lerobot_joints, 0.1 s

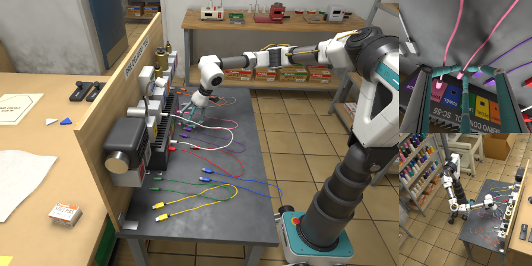R joints 51 51 -51 89 -129 76 127, 657 -300 14, 39 -5 -92, 12 99 0, 21, tips 0 -20 200, 10 7 198, -16 10 200. Torso joints 351. Base. Camera 561 629 740, 3 -77 -64, -100 -4 1
{"j1.pos": 51.5, "j2.pos": 50.5, "j3.pos": -50.5, "j4.pos": 89.0, "j5.pos": -128.7, "j6.pos": 76.2, "j7.pos": 126.6, "grip.pos": 12, "thumb_x.pos": 0.0, "thumb_y.pos": -19.8, "thumb_z.pos": 199.7, "index_x.pos": 10.4, "index_y.pos": 6.6, "index_z.pos": 197.7, "middle_x.pos": -16.5, "middle_y.pos": 9.6, "middle_z.pos": 199.5, "t1.pos": 351.0, "forward.pos": 0.0, "left.pos": 0.0, "turn_left.pos": 0.0}

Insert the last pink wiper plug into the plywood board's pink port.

{"j1.pos": 51.4, "j2.pos": 50.5, "j3.pos": -50.6, "j4.pos": 89.0, "j5.pos": -128.7, "j6.pos": 76.1, "j7.pos": 126.6, "grip.pos": 19, "thumb_x.pos": 0.0, "thumb_y.pos": -21.4, "thumb_z.pos": 200.0, "index_x.pos": 24.3, "index_y.pos": 14.0, "index_z.pos": 199.7, "middle_x.pos": -18.2, "middle_y.pos": 10.7, "middle_z.pos": 199.5, "t1.pos": 350.9, "forward.pos": -0.1, "left.pos": 0.0, "turn_left.pos": 0.0}
